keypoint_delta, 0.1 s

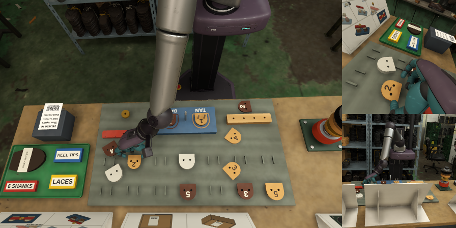R -184 724 143, -1 94 -35, -100 0 4, 35, tips 15 12 112, 15 82 113, 6 43 74, -10 40 66, -22 39 60. Base. Camera 1634, -6 92 39, 100 7 0

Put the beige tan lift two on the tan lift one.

R493511493500500499500500499t500500500i500500500m500500500r500499500l500500500 B500500500
